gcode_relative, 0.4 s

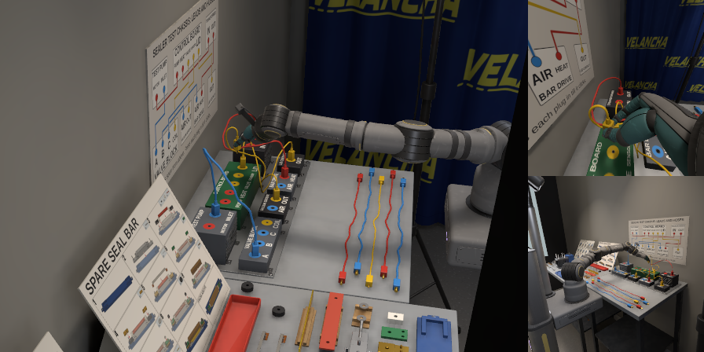R 714 -15 163, 69 -15 -71, -23 -97 -2, 2, tips 15 30 105, 13 51 106, 5 37 53. Base. Camera 341 1757 969, 15 -88 -44, -98 -19 3

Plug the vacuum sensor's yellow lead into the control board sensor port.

G91 G1 X-2.5 Y-5.5 Z-36.4 A-0.1 B-0.6 C0.5 S0.0
